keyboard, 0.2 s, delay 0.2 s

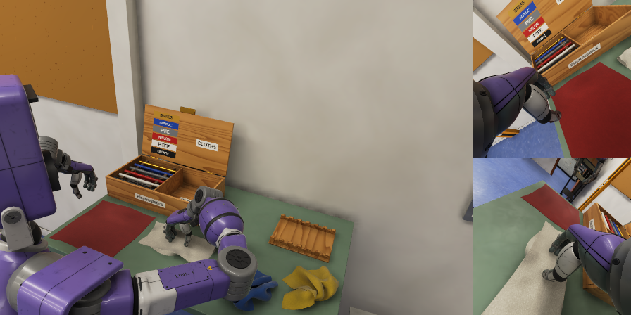R -148 769 861, 1 100 0, -92 1 40, 43, tips 14 18 124, 21 76 125, 4 76 125, -13 76 121. L -483 657 960, 0 100 0, -39 0 -92, 37, tips 15 -21 124, 21 -73 125, 4 -73 125, -13 -74 122. Base. Camera 787, 3 46 89, 100 -6 0

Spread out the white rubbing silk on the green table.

R> f3 index 1 0 1
